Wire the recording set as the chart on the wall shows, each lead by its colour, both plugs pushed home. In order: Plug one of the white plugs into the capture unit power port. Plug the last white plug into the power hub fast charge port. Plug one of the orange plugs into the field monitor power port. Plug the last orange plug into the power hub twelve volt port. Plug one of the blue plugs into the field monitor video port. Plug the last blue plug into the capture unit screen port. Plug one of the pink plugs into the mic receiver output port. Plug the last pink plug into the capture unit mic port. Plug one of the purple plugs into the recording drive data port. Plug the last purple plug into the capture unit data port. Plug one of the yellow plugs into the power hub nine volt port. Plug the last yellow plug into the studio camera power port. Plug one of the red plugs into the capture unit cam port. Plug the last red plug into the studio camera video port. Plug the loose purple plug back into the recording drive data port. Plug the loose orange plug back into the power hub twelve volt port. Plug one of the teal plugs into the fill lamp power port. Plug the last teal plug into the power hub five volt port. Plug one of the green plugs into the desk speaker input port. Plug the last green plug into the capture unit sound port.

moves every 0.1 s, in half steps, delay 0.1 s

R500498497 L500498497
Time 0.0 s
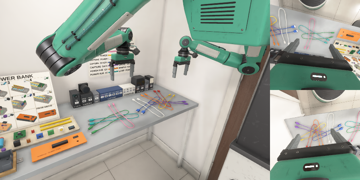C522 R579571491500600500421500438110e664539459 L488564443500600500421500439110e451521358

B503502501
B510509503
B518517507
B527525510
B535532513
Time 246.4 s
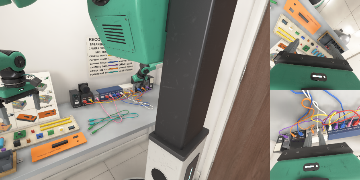C522 R506610526473586542416500446020e606524497 L397587378500600500463500407110e389509288

R506504395500510500500
R507504394500510500500e503536466
R508506396500508500500
R510512397500508500500
R511518399500508500500
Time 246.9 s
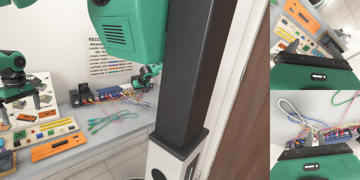C522 R508611497477586545411499454020e608533487 L397587378500600500463500407110e389510288

R513530407500508500500
R513536423500508500500
R511536438500506500500e493528461
R509530455500506500500
R506516476
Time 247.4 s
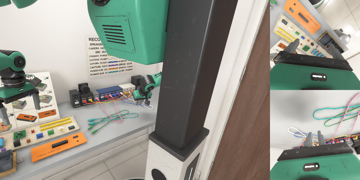C522 R511619474480586546408499461020e608544473 L397587378500600500463500407110e389510288

R503504492
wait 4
R503500500
hold
hold
R501498502
hold
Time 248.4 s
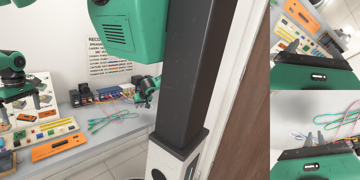C522 R512622471481586546407499462020e608545470 L397587378500600500463500407110e389510288

hold
R502518499500498500500
R502538496
R502546496500496500500
R502548499
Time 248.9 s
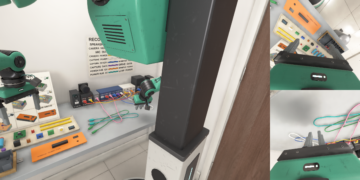C522 R512626471480587546408500462020e607546469 L397587378500600500463500407110e389510288

R502542499500496500500
R502530499e490506501
R502514499
hold
hold
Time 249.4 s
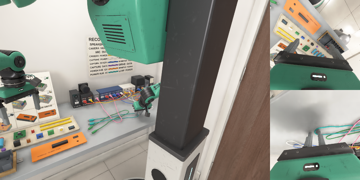C522 R512635471479586546409500459020e605548468 L397587378500600500463500407110e389510288

R502500499498500501480
hold
R502500499500500500500
hold
hold
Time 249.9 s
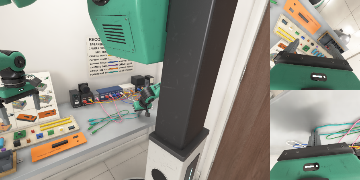C522 R512635471479586546409500459002e605548468 L397587378500600500463500407110e389510288

hold
R512484505
R523470512500498500500
R534464518
R541464520
R547468521500498500500
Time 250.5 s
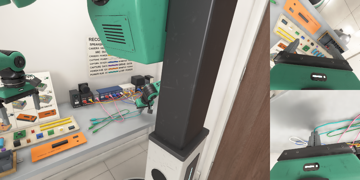C522 R516630473479587545409500458002e609543471 L397587378500600500463500407110e389510288

R549476524
R550480525e532448531
R554482523500498500500e529446531
R554482523e529444528
R551482522
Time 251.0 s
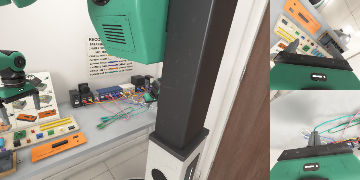C522 R529624480478587545410500457002e618529479 L397587378500600500463500407110e389510288

R549484521
R541486517500498500500
R525492510
hold
hold
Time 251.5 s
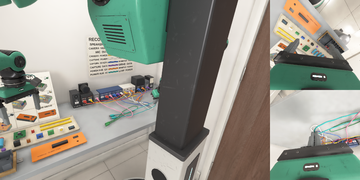C522 R540620485477587544410499456002e624517484 L397587378500600500463500407110e389510288

R500498497
R504498499
R519494507
R534488515
R544486521
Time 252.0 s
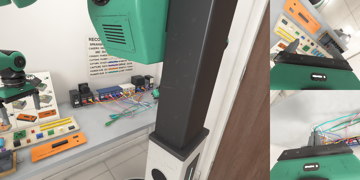C522 R542619486478587545410500456002e624515485 L397587378500600500463500407110e389510288

R548484522
R551484522
R551484522
R551484522
R551484522
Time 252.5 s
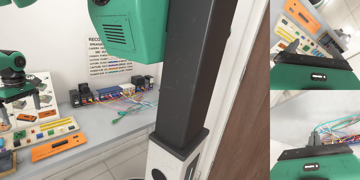C522 R555616492477587544410499456002e627501490 L397587378500600500463500407110e389510288

R547486521
R538488517
R523492509
hold
hold
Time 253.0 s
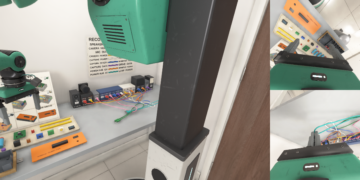C522 R565613497477587544410499456002e627489495 L397587378500600500463500407110e389510288

hold
hold
hold
hold
R500498497
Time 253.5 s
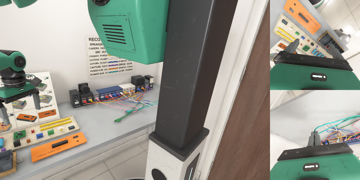C522 R565612497478587544410500456002e627489495 L397587378500600500463500407110e389510288

hold
hold
hold
hold
R511488507
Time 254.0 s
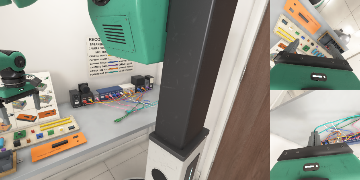C522 R565612497478587544410500456002e627489495 L397587378500600500463500407110e389510288

R520478512
R524472516
R524470516
R524470516
R524470516
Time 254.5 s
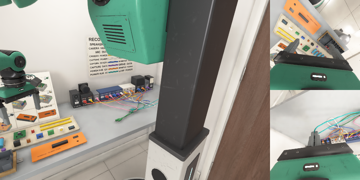C522 R570607501478587544410500456002e624480499 L397587378500600500463500407110e389510288

R524472516
R523476515
R513484510
hold
hold
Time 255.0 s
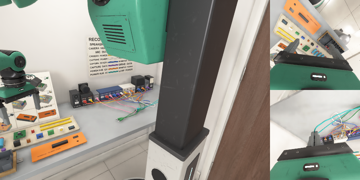C522 R575601505478587544410499456002e620469504 L397587378500600500463500407110e389510288

hold
hold
hold
R507484505
R513470512
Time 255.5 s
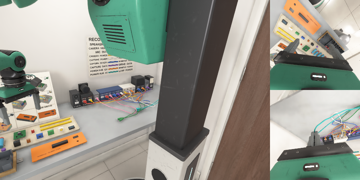C522 R575601505478587544410500456002e620469504 L397587378500600500463500407110e389510288

R514464517
R516464518
R517462520
R516462518
R514464517
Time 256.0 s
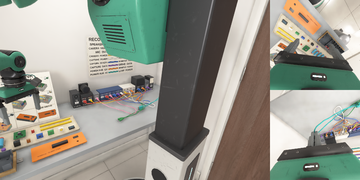C522 R579592510478587544410499456002e614457507 L397587378500600500463500407110e389510288

R513470515
R509482508
hold
hold
hold
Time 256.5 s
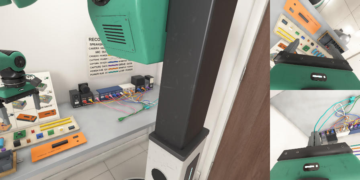C522 R581586513478587544410499456002e610449508 L397587378500600500463500407110e389510288

hold
hold
hold
hold
hold
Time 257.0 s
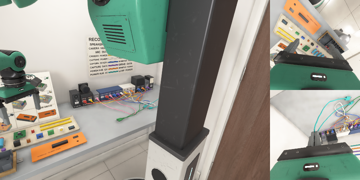C522 R581586513478587544410499456002e610449508 L397587378500600500463500407110e389510288

hold
hold
R491480492
R480458483
R472440476500502500500
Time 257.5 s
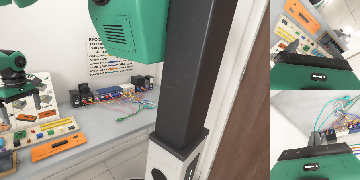C522 R580583512478587544410499456002e609448508 L397587378500600500463500407110e389510288

R468430472
R482434463501502502500
R506450461e478460495
R534494479
R554540501500502500500
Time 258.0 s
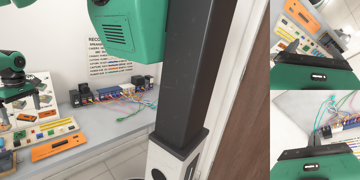C522 R577568504478586545410499457002e602433508 L397587378500600500463500407110e389510288

R555564519
R550570525
R546570526
R542570525499502498500
R539570524502504499500
